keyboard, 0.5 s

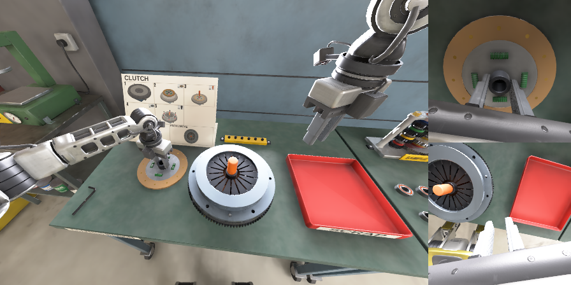R 220 209 227, 0 100 0, 94 0 35, 22. L -210 464 347, -1 100 -1, 94 0 -34, 35. Base. Head 0 45. Camera 491, 0 71 71, 100 0 0

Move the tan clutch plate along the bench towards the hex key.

L> a47 r26 w8 x10
